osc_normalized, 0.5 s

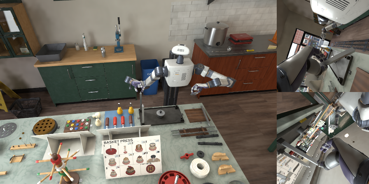R 249 -461 200, 100 2 0, -2 100 -2, 36, tips 15 21 124, 24 72 125, 6 72 125, -10 40 66, -21 39 59. L 399 59 235, 26 -57 -78, 54 75 -37, 10, tips 16 -33 124, 24 -59 125, 7 -58 126, -10 -43 56, -21 -39 53. Base. Camera 1623 -580 1274, -78 6 -62, 10 99 -3

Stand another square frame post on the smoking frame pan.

[0.000, 0.000, 0.000, 0.000, 0.000, 0.000, 0.25, 0.000, 0.000, 0.000, 0.000, 0.000, 0.000, 0.000, 0.000, 0.000, 0.000, 0.000, 0.000, 0.000, 0.000, 0.000, -0.349, -0.340, 0.083, -0.068, -0.370, -0.398, 1.00, 0.000, 0.000, 0.000, 0.000, 0.000, 0.000, 0.000, 0.000, 0.000, 0.000, 0.000, 0.000, 0.000, 0.000, 0.000, 0.000, 0.000, 0.000]
